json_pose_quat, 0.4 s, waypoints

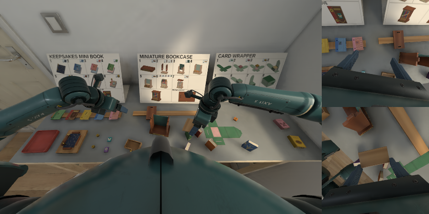R 355 -152 117, -2 13 -99, 88 -47 -8, 79. L 422 210 158, 43 -12 -89, -27 -96 -1, 93. Base. Head 0 50. Camera 106 0 539, 65 0 -76, 0 -100 0
{"right": {"position": [0.355, -0.152, 0.117], "rotation": [0.063, -0.857, -0.512, -0.024], "gripper": 0.079}, "left": {"position": [0.422, 0.210, 0.158], "rotation": [0.029, 0.964, -0.135, 0.228], "gripper": 0.093}, "base": [0.000, 0.000, 0.000], "head": [0.000, 0.868]}

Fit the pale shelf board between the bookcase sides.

{"right": {"position": [0.283, -0.079, 0.125], "rotation": [-0.031, -0.953, -0.299, -0.035], "gripper": 0.076}}
